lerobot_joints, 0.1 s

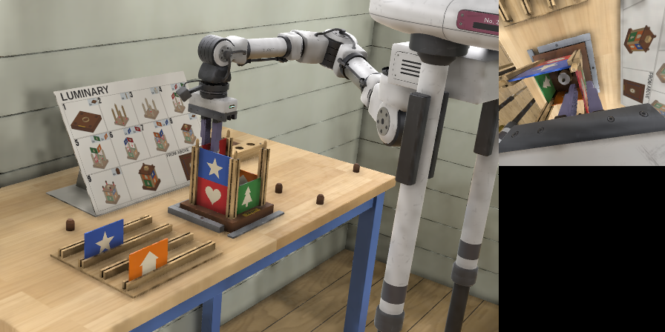R joints 31 103 -83 115 -75 90 -12, 626 208 1000, 0 1 -100, 99 12 0, 18. Torso joints 644. Base. Camera -516 1288 1509, 64 -69 -33, -71 -70 7
{"j1.pos": 30.9, "j2.pos": 103.3, "j3.pos": -83.2, "j4.pos": 114.7, "j5.pos": -75.1, "j6.pos": 89.9, "j7.pos": -12.1, "grip.pos": 16, "t1.pos": 644.1, "forward.pos": 0.0, "left.pos": 0.0, "turn_left.pos": 0.0}

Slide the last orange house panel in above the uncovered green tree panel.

{"j1.pos": 30.9, "j2.pos": 103.5, "j3.pos": -82.8, "j4.pos": 114.5, "j5.pos": -74.7, "j6.pos": 90.2, "j7.pos": -12.2, "grip.pos": 16, "t1.pos": 644.2, "forward.pos": -0.1, "left.pos": 0.0, "turn_left.pos": 0.0}
